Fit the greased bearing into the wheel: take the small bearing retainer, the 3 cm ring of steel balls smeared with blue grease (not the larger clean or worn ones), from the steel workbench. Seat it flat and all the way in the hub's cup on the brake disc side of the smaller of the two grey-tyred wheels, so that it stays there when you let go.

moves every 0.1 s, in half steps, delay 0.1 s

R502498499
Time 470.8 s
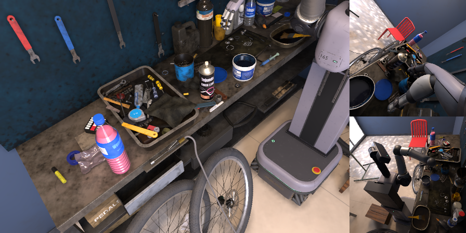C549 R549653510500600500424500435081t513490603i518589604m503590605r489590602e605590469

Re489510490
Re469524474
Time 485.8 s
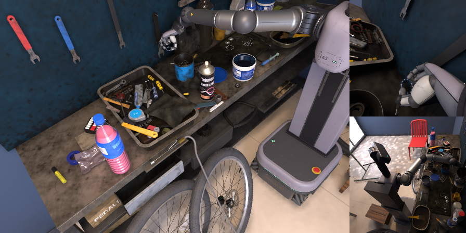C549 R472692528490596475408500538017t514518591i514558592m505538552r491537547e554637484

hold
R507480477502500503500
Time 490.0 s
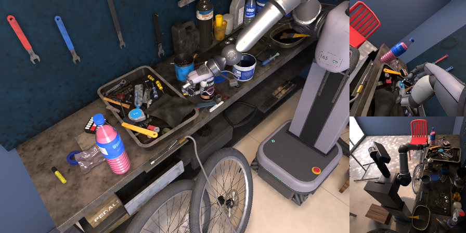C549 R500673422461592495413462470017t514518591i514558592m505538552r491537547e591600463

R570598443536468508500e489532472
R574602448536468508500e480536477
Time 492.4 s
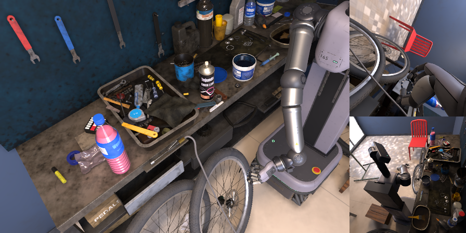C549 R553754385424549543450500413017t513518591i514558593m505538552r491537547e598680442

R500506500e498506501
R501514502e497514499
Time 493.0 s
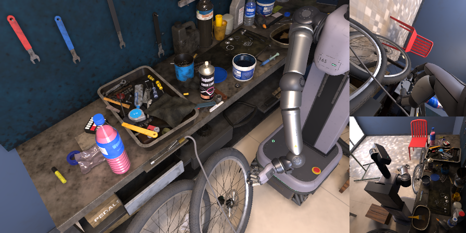C549 R553759385424549543450500413017t513518591i514558592m505538552r491537547e597685442

R503556501e503558501
R500564500e509568503
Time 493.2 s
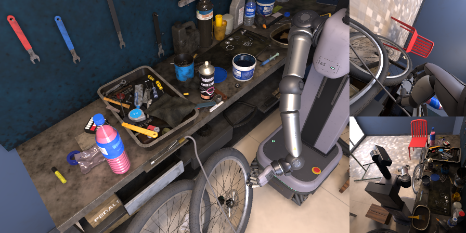C549 R553763385424549543450500413017t513518591i514558592m505538552r491537547e598688442

R500568500e512574504
R500566500e509570503
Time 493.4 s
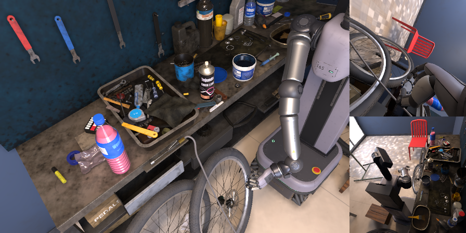C549 R553770385424549543450500413017t513518591i514558592m505538552r491537547e599696442

R501562502e506564501
R500554500e497554499
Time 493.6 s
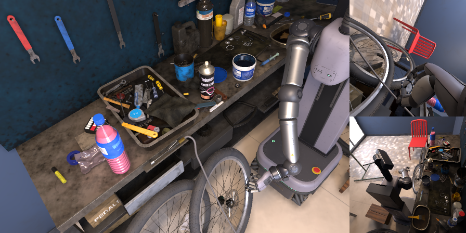C549 R553775385424549543450500413017t513518591i514558592m505538552r491537547e599702442

R500554500e500556500
R500552500e497552499
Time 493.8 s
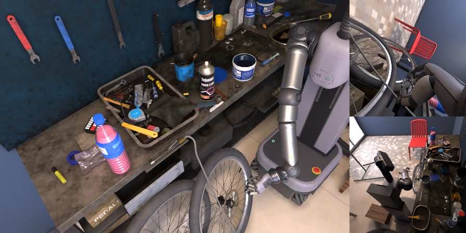C549 R553780385424549543450500413017t513518591i514558592m505538552r491537547e599707442

R500554500e498554501
R502554499e500556500
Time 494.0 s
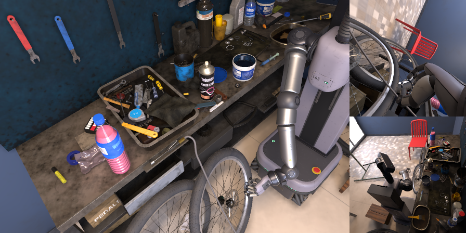C549 R553784385424549543450500413017t513518591i514558592m505538552r491537547e599709442

R500556500e501558502
R501554502e500556500
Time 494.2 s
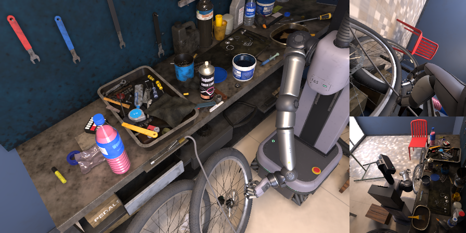C549 R553789385424549543450500413017t513518591i514558592m505538552r491537547e599716442

R501552502e500552500
R501550502e500550500
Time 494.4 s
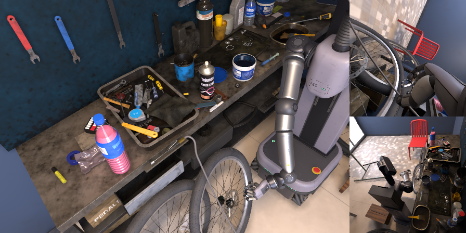C549 R553793385424549543450500413017t513518591i514558592m505538552r491537547e599719443

R500550500e500552500
R502550499e499552498
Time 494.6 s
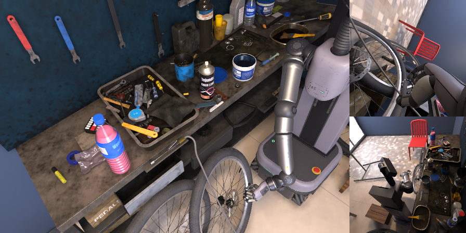C549 R553797385424549543450500413017t513518591i514558592m505538552r491537547e599723443

R502554499e500556500
R500556500e501558502
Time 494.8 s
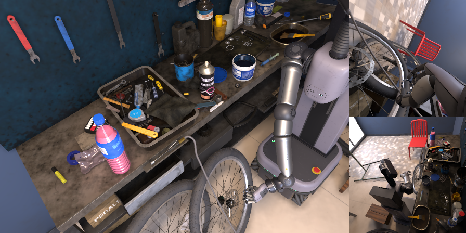C549 R553802385424549543450500413017t513518591i514558592m505538552r491537547e599727443

R500556500e500556500
R500556500e500556500
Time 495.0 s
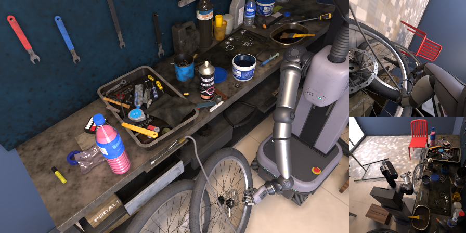C549 R553806385424549543450500413017t513518591i514558592m505538552r491537547e599732443

R501556502e500556500
R500554500e500554500
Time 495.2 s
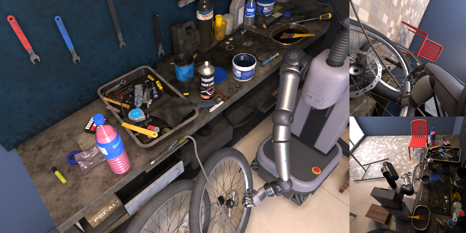C549 R553811385424549543450500413017t513518591i514558592m505538552r491537547e599737442

R500554500e498554501
R502554499e497554499
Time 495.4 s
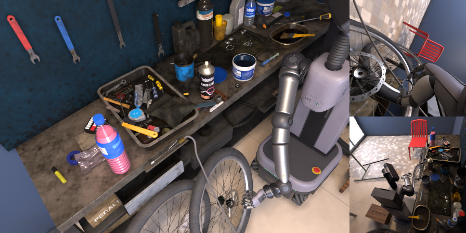C549 R553817385424549543450500413017t513518591i514558592m505538552r491537547e599744442

R502556499e498558501
R500558500e500560500
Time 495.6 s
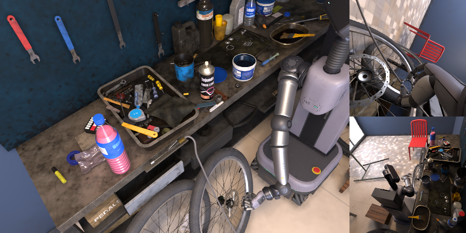C549 R553822385424549543450500413017t513518591i514558592m505538552r491537547e599749442

R501558502e501560502
R501554502t501503498e500554500
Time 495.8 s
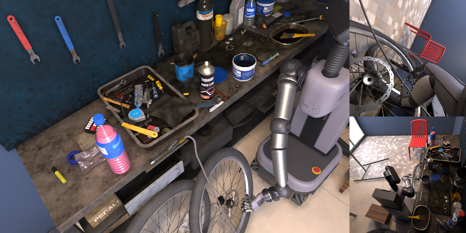C549 R553827385424549543450500413017t513518591i514558592m505538552r491537547e599754443

R500552500e500552500
R500552500e500554500
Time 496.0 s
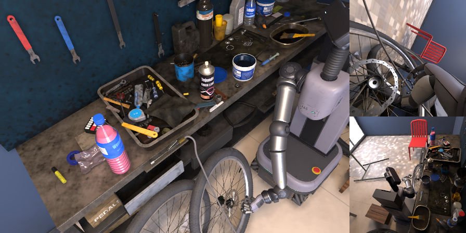C549 R553830385424549543450500413017t514518591i514558592m505538552r491537547e599756443

R500552500e500554500
R500550500e497550499
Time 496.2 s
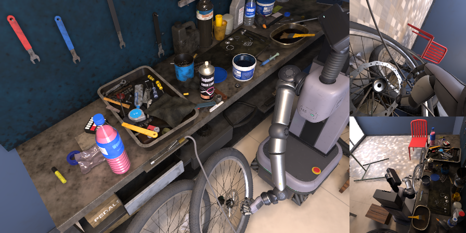C549 R553835385424549543450500413017t514518591i514558592m505538552r491537547e599760442

R500550500e494550499
R500548500e491544497
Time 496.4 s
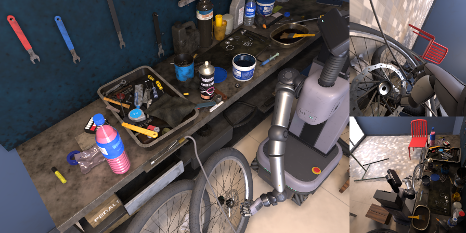C549 R553839385424549543450500413017t514518591i514558592m505538552r491537547e599765442

R500542500e488538496
R500534500e491532497
